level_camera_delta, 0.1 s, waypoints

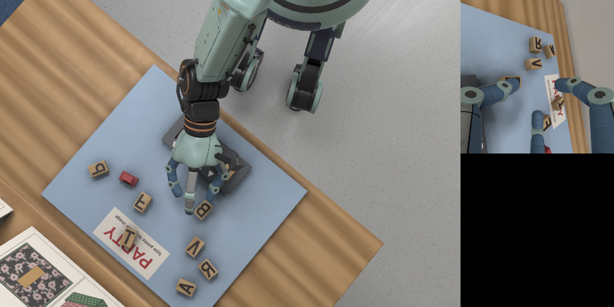R -76 1291 64, -11 59 -80, -91 -39 -17, 54, tips 0 -35 146, 30 17 147, -30 18 147. Base. Camera 1386, 0 99 12, 100 0 0

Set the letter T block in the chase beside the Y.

R488499492499518500501i500500500m499500500 B500500500
